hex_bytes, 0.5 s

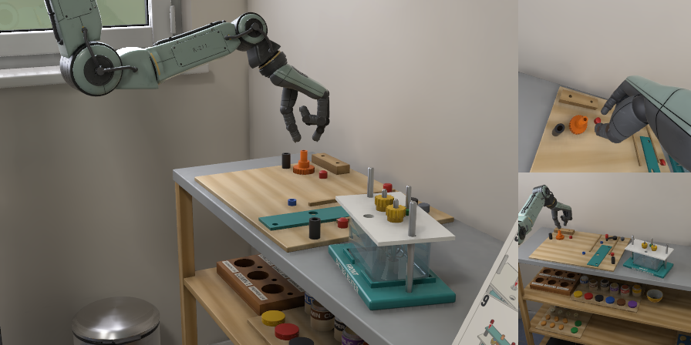R 102 372 1583, 2 100 -1, 100 -2 2, 11, tips 19 34 148, 21 77 150, 8 53 90, -14 48 80. Camera 477, 0 28 96, 100 1 0

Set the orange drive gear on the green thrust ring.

9227D787A7FB80B7EEE59800800800800800800800800800800800800
